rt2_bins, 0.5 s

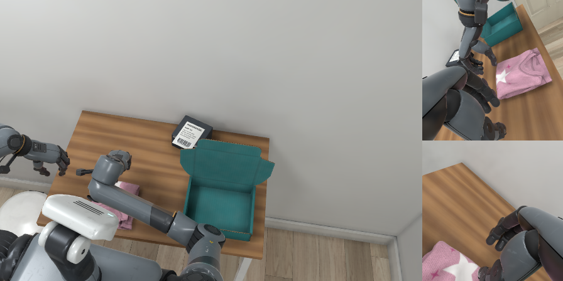R 504 154 94, 0 0 -100, 99 17 0, 35, tips 17 21 123, 26 72 125, 6 73 124, -15 72 121. L 419 327 151, 0 0 -100, -47 88 0, 25, tips 17 -26 124, 25 -67 125, 6 -68 125, -14 -68 121. Base. Camera -161 -246 1323, 59 8 -81, 24 -97 8

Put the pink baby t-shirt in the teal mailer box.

0 130 131 103 128 129 121 177 128 131 128 127 126 128 128 126 128 128 128 128 128 128 128 128 128 128 188 128 128 128 128 128 128 128 128 128 128 128 128 128 128 128
